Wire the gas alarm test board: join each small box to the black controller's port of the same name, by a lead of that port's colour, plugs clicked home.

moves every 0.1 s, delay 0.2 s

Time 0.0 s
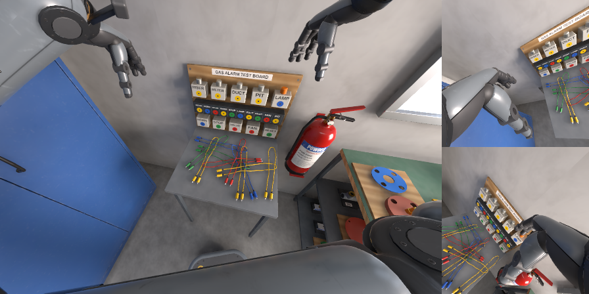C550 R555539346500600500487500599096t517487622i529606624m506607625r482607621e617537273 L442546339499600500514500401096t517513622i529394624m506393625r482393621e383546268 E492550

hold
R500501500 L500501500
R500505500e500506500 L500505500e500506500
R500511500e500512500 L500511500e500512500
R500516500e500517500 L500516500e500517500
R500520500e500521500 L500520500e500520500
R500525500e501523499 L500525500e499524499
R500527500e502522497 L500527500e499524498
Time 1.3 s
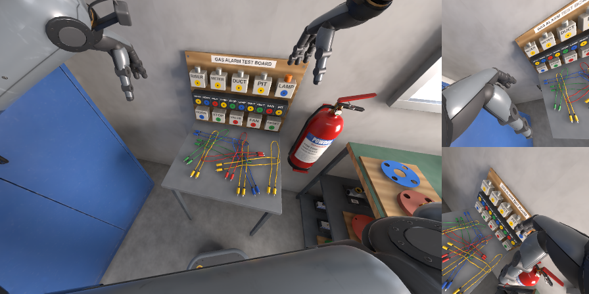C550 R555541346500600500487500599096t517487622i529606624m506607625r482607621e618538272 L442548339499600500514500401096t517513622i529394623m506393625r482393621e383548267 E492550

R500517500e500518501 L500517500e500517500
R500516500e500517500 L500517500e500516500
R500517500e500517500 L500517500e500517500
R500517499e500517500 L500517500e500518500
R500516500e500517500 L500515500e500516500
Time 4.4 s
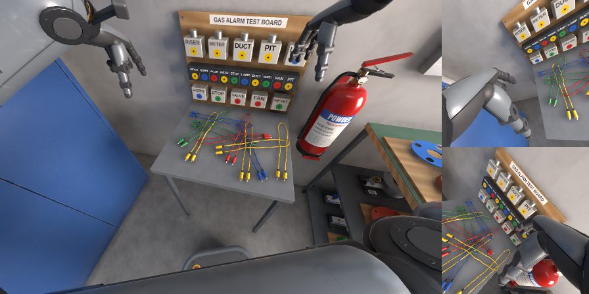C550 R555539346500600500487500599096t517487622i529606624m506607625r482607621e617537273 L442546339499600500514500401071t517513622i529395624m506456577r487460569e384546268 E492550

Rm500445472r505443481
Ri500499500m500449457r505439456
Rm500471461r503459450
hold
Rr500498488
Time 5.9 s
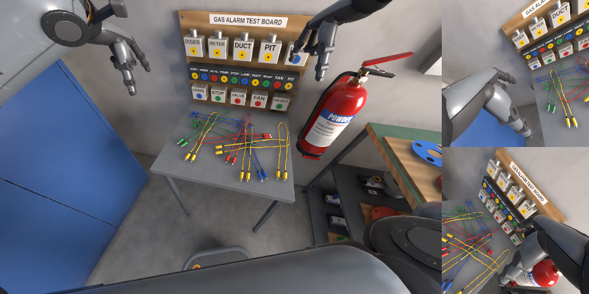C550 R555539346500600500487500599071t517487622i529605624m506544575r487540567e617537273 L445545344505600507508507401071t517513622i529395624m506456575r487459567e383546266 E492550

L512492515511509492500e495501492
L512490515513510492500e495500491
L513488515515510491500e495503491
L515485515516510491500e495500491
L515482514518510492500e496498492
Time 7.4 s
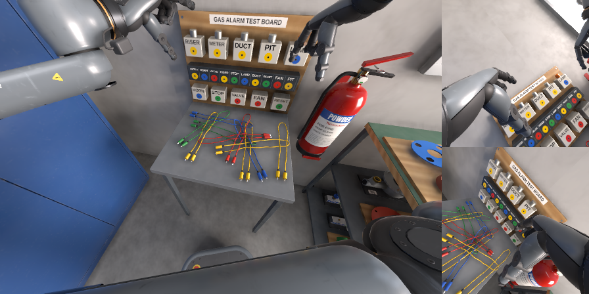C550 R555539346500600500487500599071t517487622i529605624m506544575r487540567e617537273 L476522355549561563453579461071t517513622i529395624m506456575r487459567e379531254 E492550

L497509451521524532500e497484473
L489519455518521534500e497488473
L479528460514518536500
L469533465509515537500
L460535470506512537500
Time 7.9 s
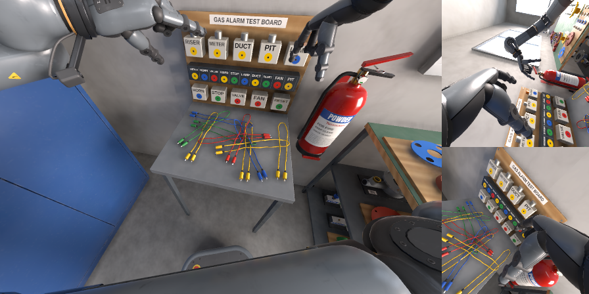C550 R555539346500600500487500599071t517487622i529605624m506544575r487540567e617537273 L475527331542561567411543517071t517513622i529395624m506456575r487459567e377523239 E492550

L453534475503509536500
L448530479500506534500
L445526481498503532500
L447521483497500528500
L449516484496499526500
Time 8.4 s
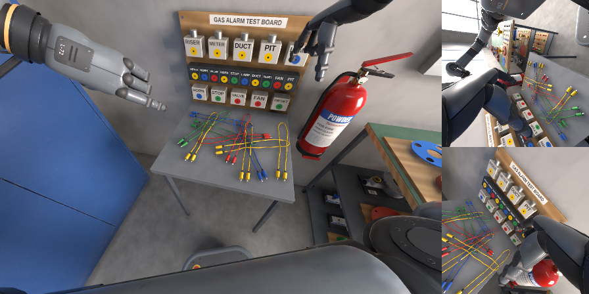C550 R555539346500600500487500599071t517487622i529605624m506544575r487540567e617537273 L450546316509573568409478535071t517513622i529395624m506456575r487459567e376523226 E492550

L453511484496498523500
L457508485496496519500
L463505487496496516500
L471503489496496513500
L478502492497497510500e499504498
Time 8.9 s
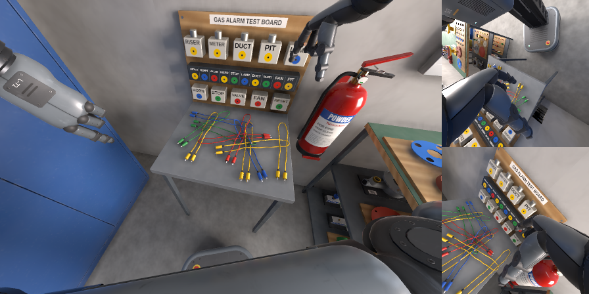C550 R555539346500600500487500599071t517487622i529605624m506544575r487540567e617537273 L423554307475574562424445535071t517513622i529395624m506456575r487459567e377524217 E492550

L485501494498498507500
L491499496499499504500
L497500498499499502500
hold
hold
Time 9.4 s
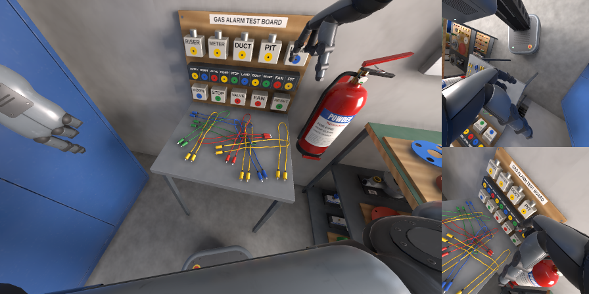C550 R555538346500600500487500599071t517487622i529605624m506544575r487540567e617537274 L413554304462572558431436534071t517513622i529395624m506456575r487459567e376525216 E492550

hold
R496500499499505503500t500503501i499492502
R493500498498511507500t500508502i499487502
R491500497497513509500t500512502i499484499
R491500497497515510500t500510501i499489495
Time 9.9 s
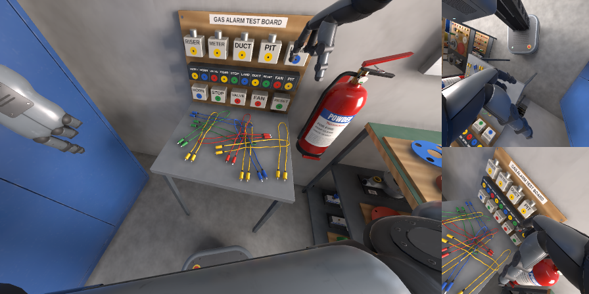C550 R554539346497600499492500600067t517488622i529601625m506544575r487540567e617537274 L413554304462572558431436534071t517513622i529395624m506456575r487459567e376525216 E492550

R491500498497517511500t500510498i499490490
R491501498496518512500t500510493i499489486
R491501497496520512500t500511488i499489489
R492501497496521513500t500512486i499490494
R493501498496523514500t500510489i499491498 L499500500
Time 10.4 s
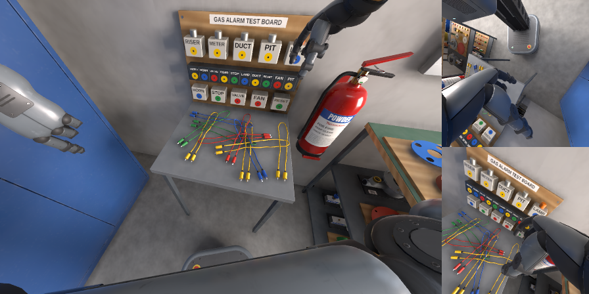C550 R548539344475597498523508597038t517506620i527579613m506544575r487540567e616537276 L413554304462572558431436534071t517513622i529395624m506456575r487459567e376525216 E492550

R495501498496524514500t500510494i499489499
R496501498496526515500t500509498i499494499
R497501499495527515500t500512500i499495500
R499501499495529516500t500509500i500497500
R501502499495530516500t500501500
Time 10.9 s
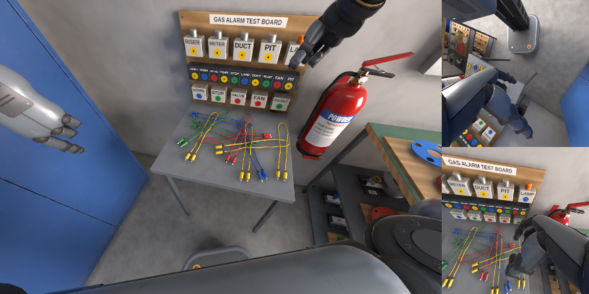C550 R544539344451587508559526576016t517522608i526565609m506544575r487540567e616537277 L413554304462572558431436534071t517513622i529395624m506456575r487459567e376525216 E492550

R503503498495530516500t501503498i499490496m500500497r500500498
R504503497495531516500t500499500i500499500m500500499r500500499
R505503497496532516500t500503500r500500501
R506503497495533516500m500500501r500500501
R508504496495533516500i500502501m500500501
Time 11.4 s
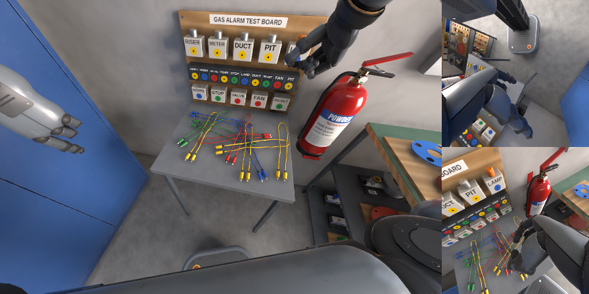C550 R545540344438571534578553532006t518529607i525559607m506544574r487540566e617536274 L413554304462572558431436534071t517513622i529395624m506456575r487459567e376525216 E492550

R509505496495532516500
R510506494495532516500
R511506493495532515500
R511506492494532515500
R510507491494531514500
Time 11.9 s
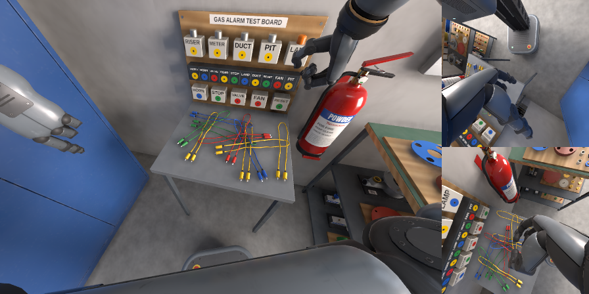C550 R550542342449557565561576480006t517530608i525562609m506544575r487540567e619535269 L413554304462572558431436534071t517513622i529395624m506456575r487459567e376525216 E492550

R509508490494531513500
R509508490494530513500
R508508489494529513500e503491483
R508508488494528513500e502495486
R507508488493527512500e502503494
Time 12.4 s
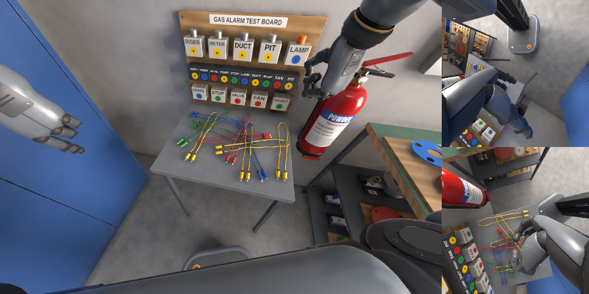C550 R556546337479555581517583448006t517530608i525562609m506544575r487540567e620530261 L413554304462572558431436534071t517513622i529395624m506456575r487459567e376525216 E492550

R506508488493526511500e503511500
R504507488494524510500
R503507488494522509500
R502507488494521508500
R501506489494519508500
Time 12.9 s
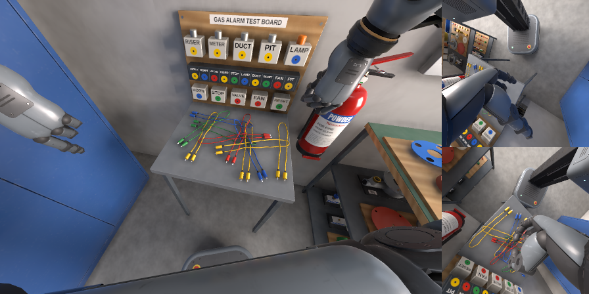C550 R560551331506563578471576441006t517530608i525562609m506544575r487540567e622535260 L413554304462572558431436534071t517513622i529395624m506456575r487459567e376525216 E492550

R501505490494518507500
R501505492495515506500
R500503495497509503500
hold
R500499499500500500500
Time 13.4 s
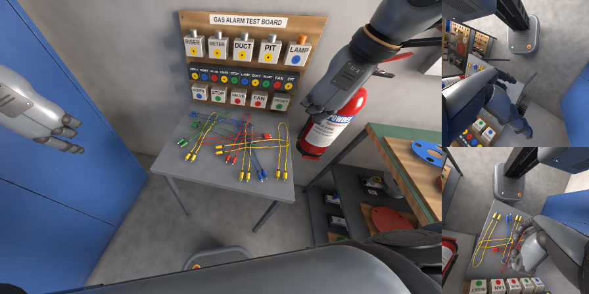C550 R561554325520572567444564448006t517530608i525562609m506544575r487540567e622539260 L413554304462572558431436534071t517513622i529395624m506456575r487459567e376525216 E492550

R500500500
hold
R500500500
hold
B500500505
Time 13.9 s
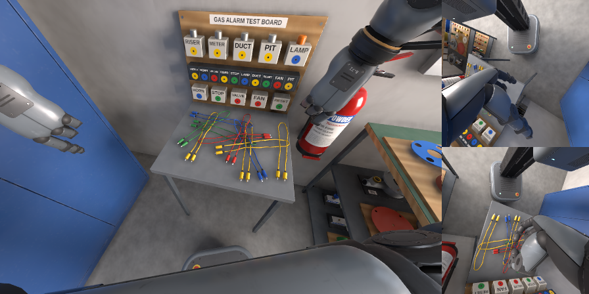C550 R561554325521572566443564448006t517530608i525562609m506544575r487540567e622539260 L413554304462572558431436534071t517513622i529395624m506456575r487459567e376525216 E492550

B500500518
B500500536
R498500501 L499500499 B500500552
L498500499 B500500561
L498500499 B500500563
B500500556
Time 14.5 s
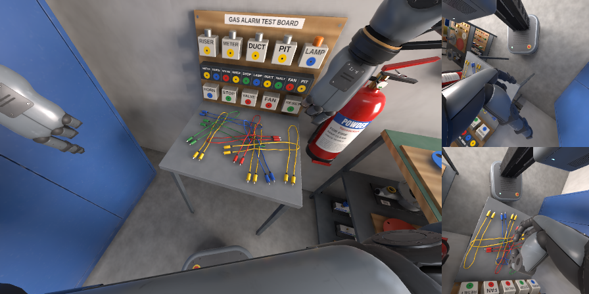C550 R561554325521572566443564448006t517530608i525562609m506544575r487540567e621539263 L413554304461572558431436534071t517513622i529395624m506456575r487459567e376525212 E492550

B500500543
B500500527
R501500500 L502500501 B502500509
R502500499 B511500499
B526500497
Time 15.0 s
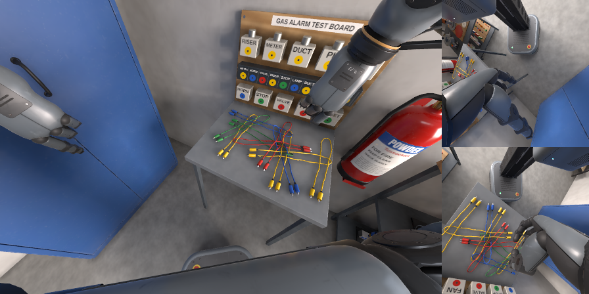C550 R561554325521572566443564448006t517530608i525562609m506544575r487540567e622538260 L413554304462572558431436534071t517513622i529395624m506456575r487459567e377525216 E492550

B541500499
B550500500
B554500500
B551500500
B542500500
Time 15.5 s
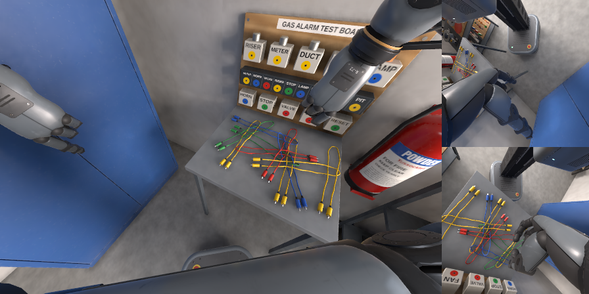C550 R561554325521572566443564448006t517530608i525562609m506544575r487540567e622539263 L413554304462572558431436534071t517513622i529395624m506456575r487459567e376525218 E492550

B528500500
B513500500
R500498496 B502500495
B499500484
B499500469
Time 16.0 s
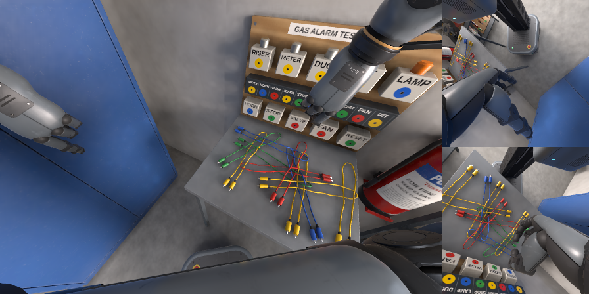C550 R561555324521572566443564448006t517530608i525562609m506544575r487540567e623539258 L413555304462572558431436535071t517513622i529395624m506456575r487459567e377525215 E492550

R501501502 L502500503 B500500456
R502501502 B500500445
B500500438
B500500432
B500500427
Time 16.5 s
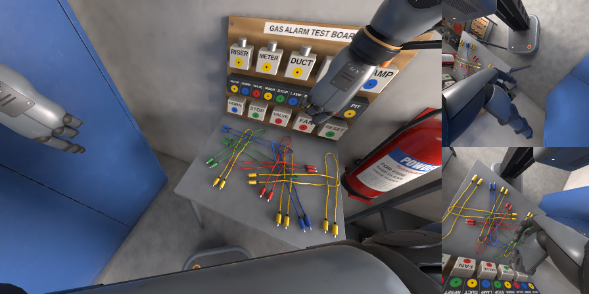C550 R561554324521572566443564448006t517530608i525562609m506544575r487540567e624540257 L413554304462572558431436534071t517513622i529395624m506456575r487459567e377525219 E492550

R500500500 B500500425
B500500425
B500500427
B500500432
L500500500 B500500438
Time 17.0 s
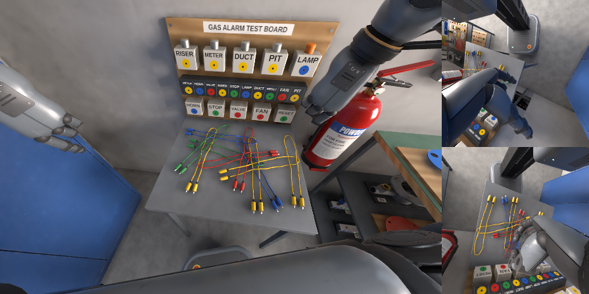C550 R561554325521572566443564448006t517530608i525562609m506544575r487540567e624540257 L413554304462572558431436534071t517513622i529395624m506456575r487459567e377525219 E492550

B500500447
B500500458
L499500499 B500500470
B500500483
R498500500 L498500498 B500500495
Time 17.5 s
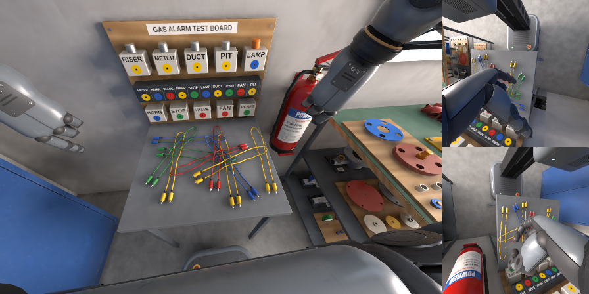C550 R561554325521572566443564448006t517530608i525562609m506544575r487540567e623540259 L413554304461572558431436534071t517513622i529395624m506456575r487459567e376525217 E492550

hold
hold
hold
hold
hold
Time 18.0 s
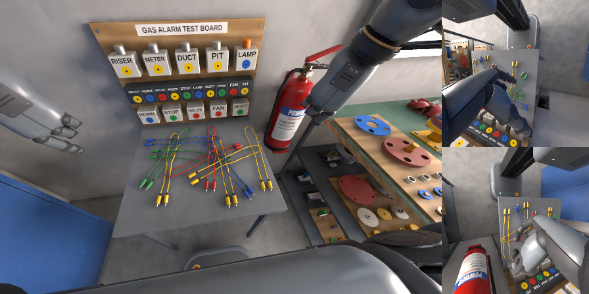C550 R561554325521572566443564448006t517530608i525562609m506544575r487540567e622539260 L413554304462572558431436534071t517513622i529395624m506456575r487459567e377525216 E492550

E509500
E524500
E535499
E530499
hold
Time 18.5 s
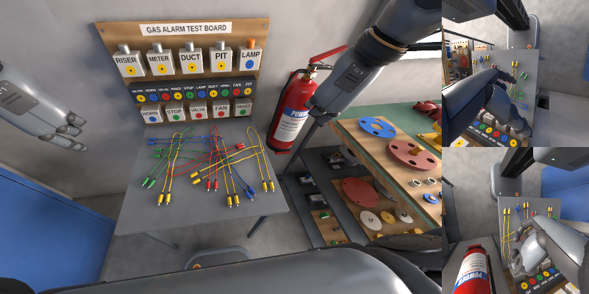C550 R566554321525572565441564451006t517530608i525562609m506544575r487540567e624539253 L417554308465572560433436538071t517513622i529395624m506456575r487459567e376525222 E495550

hold
hold
hold
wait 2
L512502504501503502500t500498500i500504501
L524505508501507504500t500493502i499512502
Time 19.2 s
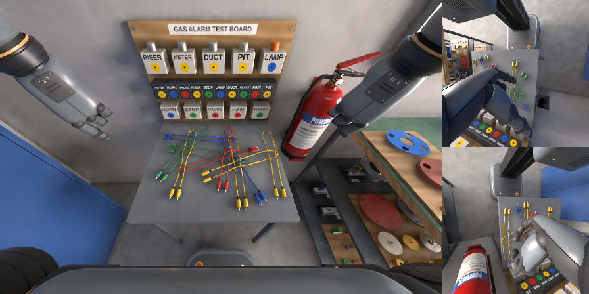C550 R574554315530572563437564457006t517530608i525562609m506544575r487540567e626539243 L425554315470572563437436543071t517513622i529395624m506456575r487459567e376525233 E500550

L532511511502514508500t500488502i499516499
L536516513503521512500t500486501i499514496
L537520512504526514500i499511490
L537521512504529515500t500494500i499511486
L536521512503531516500i499511489
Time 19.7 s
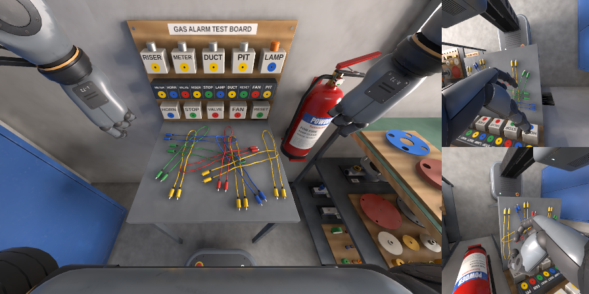C550 R574554315530572563437564457006t517530608i525562609m506544575r487540567e626539243 L440560320477565572460426554050t517502624i527413622m506456575r487459567e379520249 E500550

L535521512502532516500t500499496i499510493e518491538
L533521512502532516500t500494492i499510498e520492535
L531520512502532515500t500488484i499511499e520495532
L530520512501532515500t500490486i499505500
L529519512500532515500t500491491i500505500
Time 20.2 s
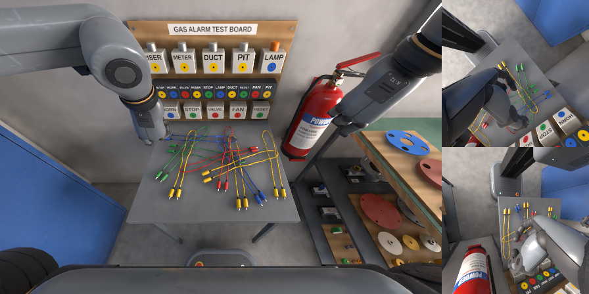C550 R574554315530572563437564457006t517530608i525562609m506544575r487540567e626539243 L460572327505558581519420556032t517492620i526430609m506456575r487459567e389516270 E500550

L529519512500533515500t500491497i500503500
L529520512500533515500t500489499
L529520512500533514500t500489499
L529520513500533514500t500500499i500503499r500500499e522502520
L529520513500533514500t501494498i499510496m500500497r500500497e523502519
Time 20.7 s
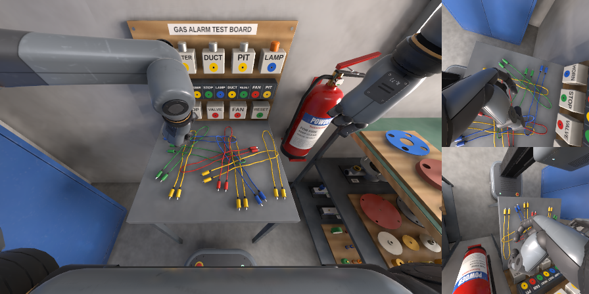C550 R574555315530572563437564457006t517530608i525562609m506544575r487540567e626539243 L478583333536564568568432527013t517476608i525437609m506456575r487459567e401518285 E500550

L529519513500533514500t500500501i500500501m500501500r500501500e523504518
L530521513500533514500t500498501m500500501r500500501
L531522513500533514500t499499501i500495502
L531523513501533514500t500498500i500498500
L532523514501533513500
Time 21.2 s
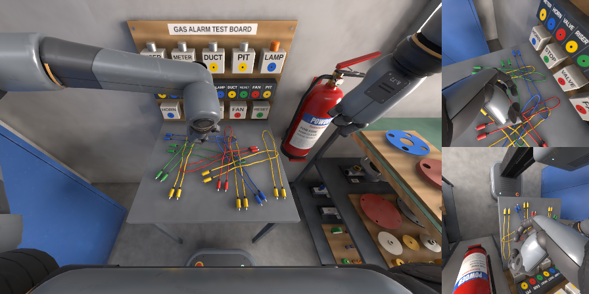C550 R574554315530572563437564457006t517530608i525562609m506544575r487540567e626539243 L495595340552576540586454476008t518472608i525439609m506457575r487460567e415520296 E500550

L534525514501533513500
L534526514502532512500
L534527514502530511500
L533528513503528510500
L528527511503522508500
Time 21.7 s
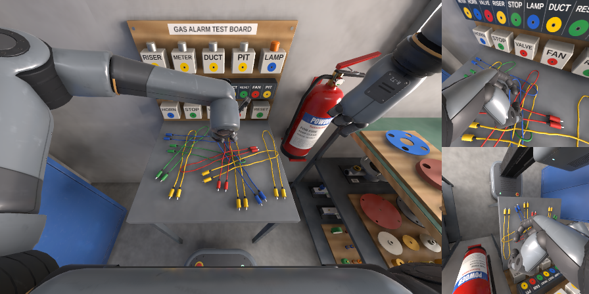C550 R574554315530572563437564457006t517530608i525562609m506544575r487540567e626539243 L513609346547588510563475426006t517470608i525438609m506456575r487459567e430528304 E500550

L524526509502516506500
L518525507501508503500
L512522504e517512503
L505513502
hold
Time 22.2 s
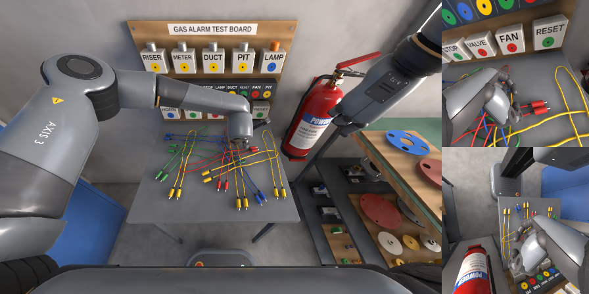C550 R574554315530572563437564457006t517530608i525562609m506544575r487540567e626539243 L526624351537593500540484410006t517470608i525438609m506456575r487459567e443536307 E500550

hold
hold
hold
hold
L504504500500500503500
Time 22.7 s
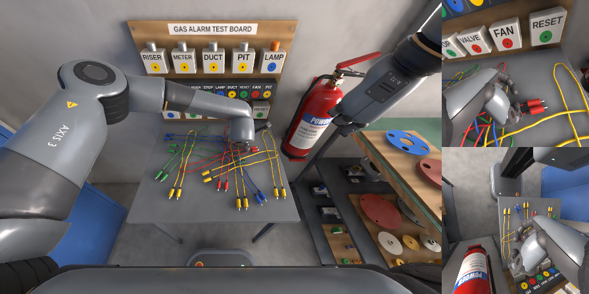C550 R574554315530572563437564457006t517530608i525562609m506544575r487540567e626539243 L527626351538593501540484410006t517470608i525438609m506456575r487459567e444537307 E500550

L508508499499500507500
L510510498498499508500
L509510498498499507500
L506511499
L504512500500500501500
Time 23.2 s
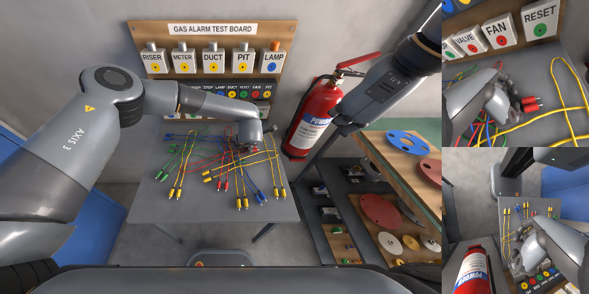C550 R574554315530572563437564457006t517530608i525562609m506544575r487540567e626539243 L530630351528596499543486411006t517470608i525438609m506456575r487459567e452540307 E500550

L502513499i500499501
L502514498
L502514498t500501501i500497503
L502514498i500497504
Lt500499501i500498503m500500499r500500499
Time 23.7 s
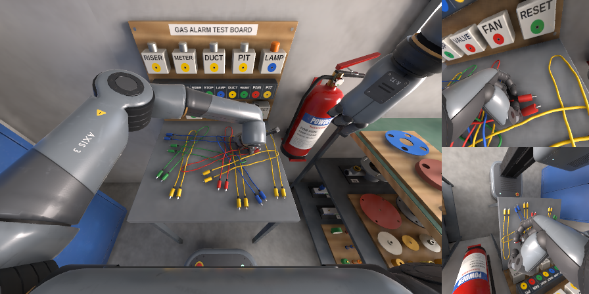C550 R574554315530572563437564457006t517530608i525562609m506544575r487540567e626540243 L531631352527596500543488411005t517469606i525440606m506456575r487459567e454541308 E500550

Lt500497500i500500502m500500497r500500497
Lt501494499i500502501
Lm500500497r500500497
Lm500500497r500500497
L503513496t500499501i500500502m500500497r500500497
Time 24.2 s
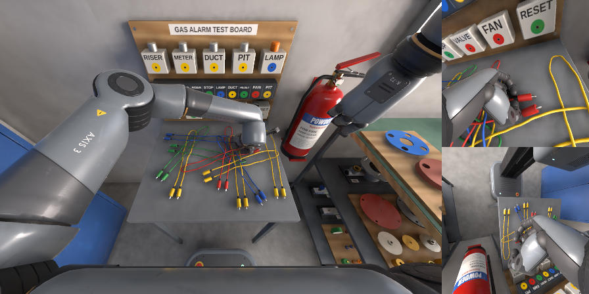C550 R574554315530572563437564457006t517530608i525562609m506544575r487540567e626539243 L531632352527596500543488411000t518465605i525441605m506456572r487459564e454541308 E500550

Lt500501501m500500497r500500497
Lt500502502i500499503m500500497r500500497
L503513498i500498503r500499498
L504511501m500500499r500499500
L504512501t500502502m500500502r500500502
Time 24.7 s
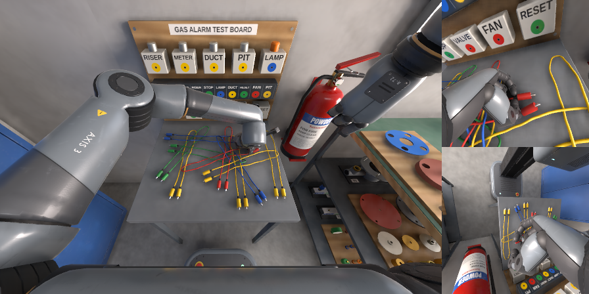C550 R574554315530572563437564457006t517530608i525562609m506544575r487540567e626539243 L531632353527596501543488411000t518465605i525442605m506456568r487459560e455541308 E500550

L503513501m500500503r500501503
Lm500500503r500501503
Lt500502502m500500503r500500503
hold
Li500496504
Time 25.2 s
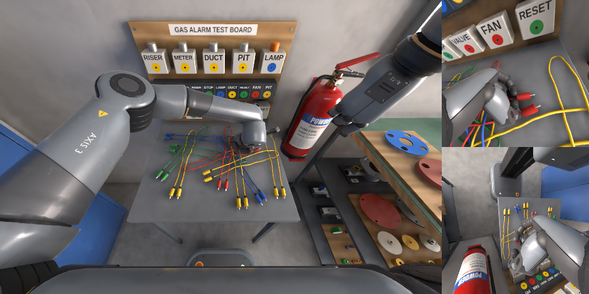C550 R574554315530572563437564457006t517530608i525562609m506544575r487540567e626539244 L532632353527596500543488411000t517465605i525443605m506456571r487460563e455542308 E500550

Lm500500501r500500501
hold
L502514500m500500501
Lt501498501i500499502
L502515499t502493499i500504500m500500498r500500498
Lt502488496i499508497m500500497r500500497
Lt502488496i499509497
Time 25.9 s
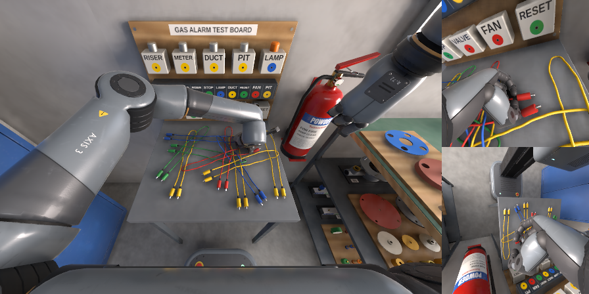C550 R574554315530572563437564457006t517530608i525562609m506544575r487540567e626539244 L532632353527596501543488411000t517465605i525444605m506456573r487459564e455542308 E500550

L503511498t501489496m500500497r500500497
L503507497m500500497r500500497
L504500498t502490496i499508497m500500497
L504491498i499509497m500500497r500499497
L503482500t503489496i499510496m500500497
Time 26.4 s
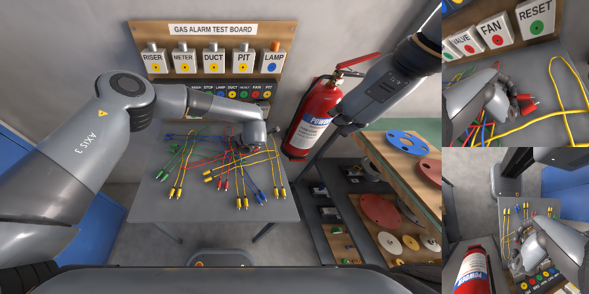C550 R574554315530572563437564457006t517530608i525562609m506544575r487540567e626539243 L532631352527596500543488411000t517460605i525445605m506456568r487459560e455541307 E500550

L502477500t502493498i499507498m500500497r500499498
L501482499t502496499i500504499r500499498
L500492500m500499498
L500499501t502495498i500505498r500499499
hold
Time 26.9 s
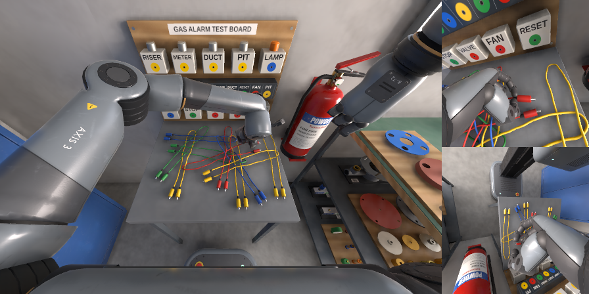C550 R574554315530572563437564457006t517530608i525562609m506544575r487540567e626539243 L533623352527596499543487410000t516461607i525445607m506456564r486458556e453537307 E500550

hold
hold
L498493497498493495500
L496487496496485489500
L493485498494479484500
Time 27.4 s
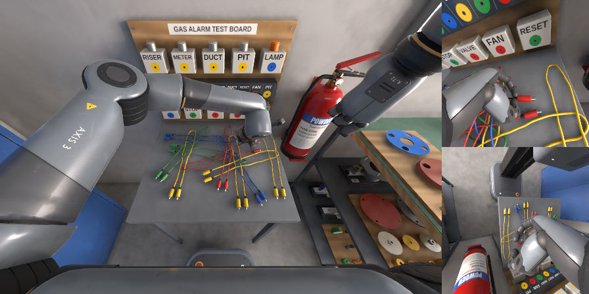C550 R574554315530572563437564457006t517530608i525562609m506544575r487540567e626539243 L533622352530595499546484413000t516461607i525445608m506455563r486457556e452537307 E500550

L490487501492475482500
L489491506491472481500
L489496511491471481500
L490499513490470481500
L491500513490470482500t502493497i499506497
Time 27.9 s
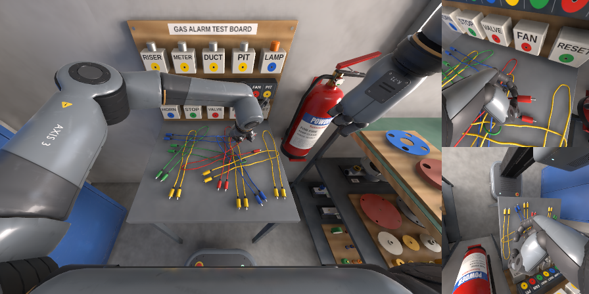C550 R574554315530572563437564457006t517530608i525562609m506544575r487540567e626539243 L529615354559581507571454446000t516461607i525445608m506455563r486457556e441539308 E500550

L493501512490470483500
L495502513490470483500t502492496i499507496
L496503514489470483500t503490495i499509495
L496503514489470484500t503489494i499510494
L497503513490472486500t503487493i499511493
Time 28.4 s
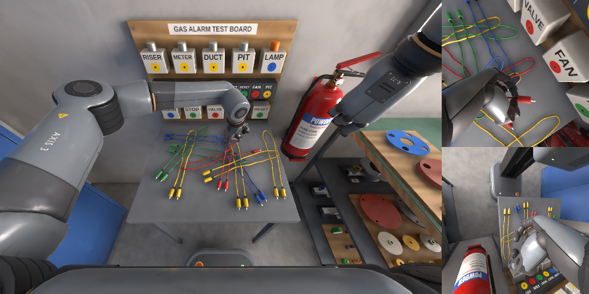C550 R574554315530572563437564457006t517530608i525562609m506544575r487540567e626539243 L526615363572562531565424501000t516461607i525446608m506455563r486457556e435547307 E500550

L499503513490475487500t504486493i499512493
L500502514491478489500
L499502514493482491500i499512493
L499502516496489495500
L499503517498496498500t504490495i499509495
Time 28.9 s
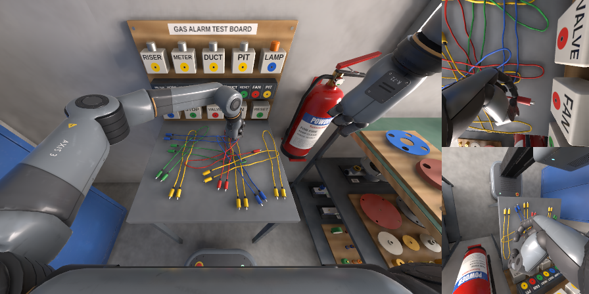C550 R574554315530572563437564457006t517530608i525562609m506544575r487540567e626539243 L525616372566554552537416541000t515460607i525446608m506455563r486457556e435553307 E500550

L500502511t503494498i499506498
L500500504
hold
Lt504493496
L500499500500499500500
